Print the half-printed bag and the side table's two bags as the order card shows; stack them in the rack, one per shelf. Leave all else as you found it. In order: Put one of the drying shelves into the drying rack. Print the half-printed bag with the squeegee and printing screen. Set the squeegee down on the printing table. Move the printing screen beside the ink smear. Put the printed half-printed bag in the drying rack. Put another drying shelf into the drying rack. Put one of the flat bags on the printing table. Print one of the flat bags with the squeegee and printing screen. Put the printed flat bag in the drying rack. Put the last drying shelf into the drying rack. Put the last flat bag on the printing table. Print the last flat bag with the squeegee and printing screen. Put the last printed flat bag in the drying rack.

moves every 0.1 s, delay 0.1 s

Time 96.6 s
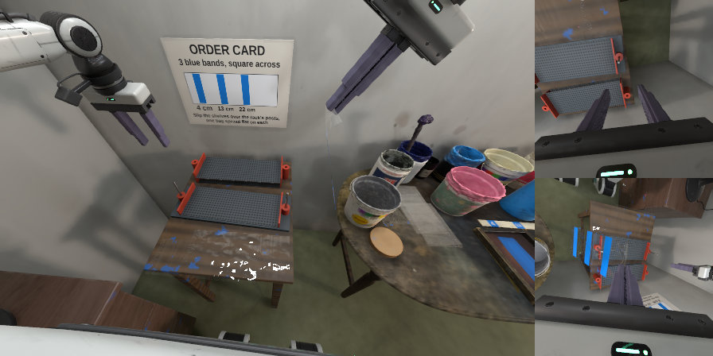C547 R529538335450586506414450511002e609508276 L415580367503598518401501513058e385514285 E506547

R455501521501501505500 L458503531507500500500
R455502520501500506500 L461503528506500500500
R453504518501500506500 L470502523505500500500
R453506515502501507500 L480502516504500500500
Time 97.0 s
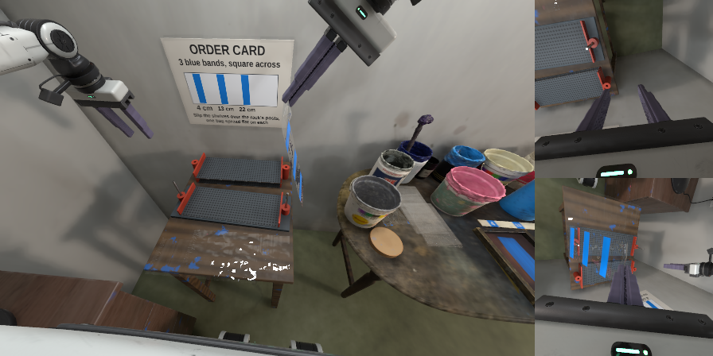C547 R509539344444582506418443511002e595508286 L397581380504596526401500513058e385518287 E506547

R453509512502501508500e478506512 L491500508
R453511509502501508500
R452513507501500508500
R452514505501500509500 L500500500
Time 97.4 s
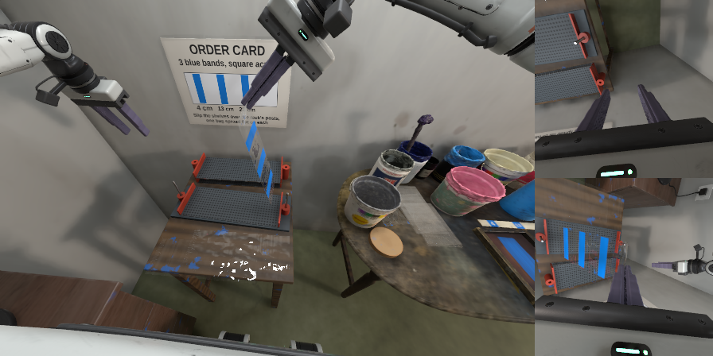C547 R487543349435576509425435510002e584511292 L394582383504596529401500514058e386520289 E506547

R453514505502501509500
R453514505502501509500
R452514504501500509500
R452514505501500509500
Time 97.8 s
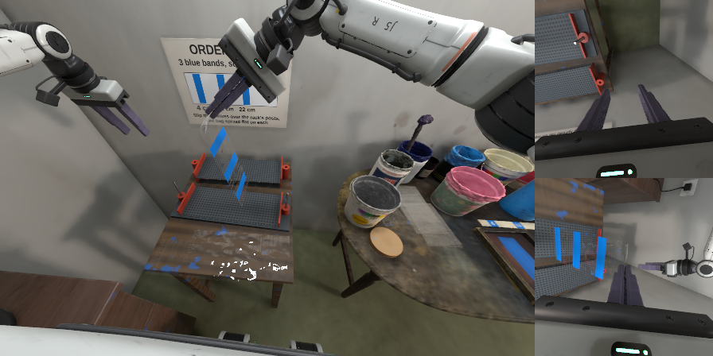C547 R466549352426566510434425509002e573519297 L393582383504596529401500513058e386520288 E506547

R452513506502501507500
R451512507501501505500
R453512507501500503500
R458513506
